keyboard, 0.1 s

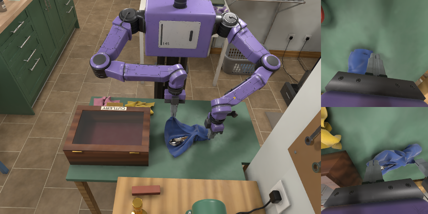R 95 826 724, 0 97 -23, 100 0 0, 2. L 281 889 642, 0 100 0, 12 0 -99, 2. Base. Camera 931, 3 73 68, 100 -4 0

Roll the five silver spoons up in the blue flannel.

R> x2 L> r2 w2
